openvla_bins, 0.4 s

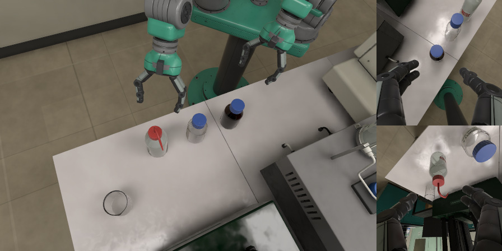R -81 -65 636, -16 79 59, 98 20 0, 89, tips 0 -53 145, 12 53 146, -12 52 147. L 209 -169 701, -31 66 68, -81 -56 17, 79, tips 0 49 145, 12 -47 146, -12 -48 146. Camera 815, 7 -39 -92

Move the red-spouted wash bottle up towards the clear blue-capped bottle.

136 104 121 128 128 128 181 128 128 128 128 128 128 128 128 128 128 128 128 128 128 128 161 128 128 128 128 128 128 128 128 128
